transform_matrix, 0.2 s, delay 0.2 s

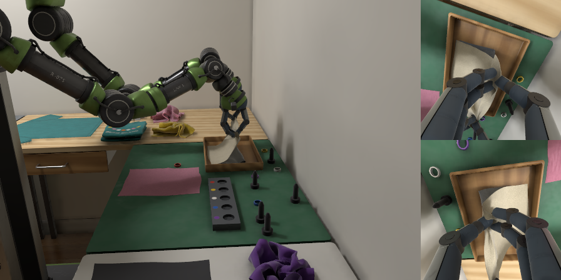R 727 47 116, 5 -1 -100, -100 3 -5, 0, tips 0 -6 144, 12 11 144, -12 5 147. L 728 191 139, 4 0 -100, 98 20 4, 0, tips 0 14 144, 12 0 145, -12 0 146. Base. Camera 589 -1149 509, 4 94 -33, 100 -5 -2
right matrix: -0.026 -0.999 0.046 0.727 -1.000 0.026 -0.005 0.047 0.004 -0.046 -0.999 0.116; gripper: 0.000; thumb: 0.000 -0.006 0.144; index: 0.012 0.011 0.144; middle: -0.012 0.005 0.147
left matrix: -0.197 0.979 0.044 0.728 0.980 0.198 0.000 0.191 -0.009 0.043 -0.999 0.139; gripper: 0.000; thumb: 0.000 0.014 0.144; index: 0.012 0.000 0.145; middle: -0.012 0.000 0.146
base: 0.000 0.000 0.000

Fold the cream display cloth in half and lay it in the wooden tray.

right matrix: -0.028 -0.998 0.050 0.755 -1.000 0.028 -0.004 0.045 0.003 -0.050 -0.999 0.105; thumb: 0.000 0.003 0.139; index: 0.012 0.010 0.144; middle: -0.012 -0.007 0.141
left matrix: -0.199 0.979 0.048 0.755 0.980 0.199 0.000 0.192 -0.010 0.047 -0.999 0.127; thumb: 0.000 0.005 0.140; index: 0.012 0.007 0.142; middle: -0.012 0.007 0.142
